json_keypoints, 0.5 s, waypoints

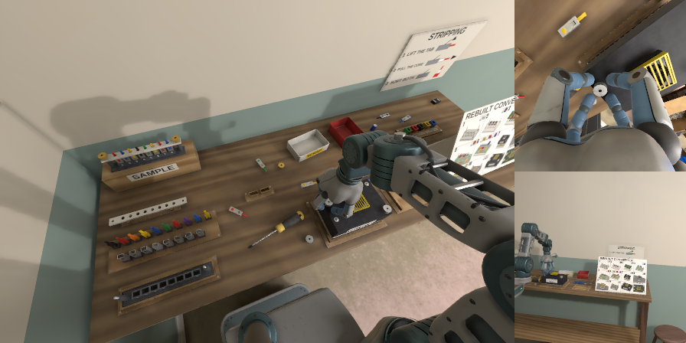R 262 395 104, 1 0 -100, 13 -99 0, 36, tips 0 -27 157, 28 0 157, 0 27 157, -27 0 157. Base. Head 70 58. Camera -37 228 696, 18 50 -85, 94 -34 0
{"arm": {"points": [261.2, 394.9, 224.4, 258.2, 422.5, 104.3, 265.4, 367.0, 104.5], "thumb": [0.0, -27.5, 157.2], "index": [27.8, 0.0, 157.3], "middle": [0.0, 27.5, 157.1], "ring": [-27.4, 0.0, 157.2]}, "base": [0.0, 0.0, 0.000], "head": [1.220, 1.012]}

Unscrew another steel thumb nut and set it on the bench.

{"arm": {"points": [263.5, 394.1, 224.4, 261.2, 417.8, 104.4, 266.1, 370.3, 104.4], "thumb": [0.0, -23.5, 157.2], "index": [22.8, 0.0, 157.3], "middle": [0.0, 23.5, 157.1], "ring": [-23.4, 0.0, 157.3]}, "base": [0.2, 0.0, -0.001], "head": [1.219, 1.012]}
